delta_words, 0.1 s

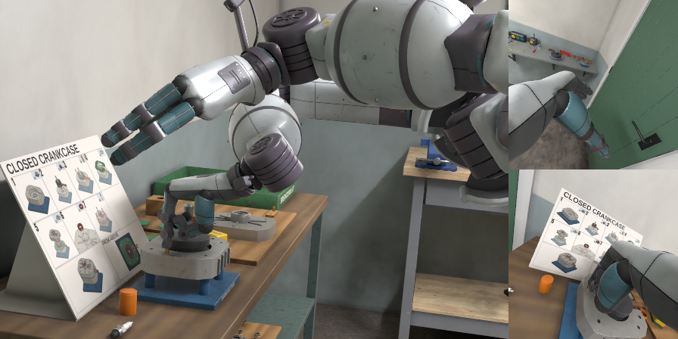R -131 405 1481, -34 94 4, -84 -33 42, 0, tips 30 55 100, 26 61 154, 9 54 93. L -142 142 1023, -78 61 13, 14 -3 99, 119, tips 21 14 152, 30 -130 154, 6 -130 154. Base. Camera 1380, 1 17 99, 100 -7 0

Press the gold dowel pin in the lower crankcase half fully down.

R left 1 down 2 tipaway 0t500500500i500503501m500500500 L left 1t500500500i500500500m500500500 B500500500
